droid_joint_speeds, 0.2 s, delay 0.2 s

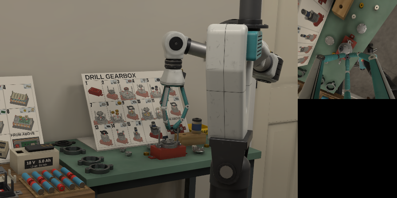R joints -40 69 48 130 -99 104 65, 270 -400 113, 0 0 -100, -76 65 0, 14, tips 0 -13 199, 11 7 199, -12 7 199. Torso joints 387. Base. Camera -153 1188 500, 30 -94 -18, -95 -31 4

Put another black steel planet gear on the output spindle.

[-0.02, -0.05, -0.09, -0.02, -0.10, -0.08, -0.05, 1.00, 0.000, 0.000, 0.000, 0.000, 0.000, 0.000, 0.000, 0.000, 0.000, 0.000, 0.000, 0.000, 0.00]
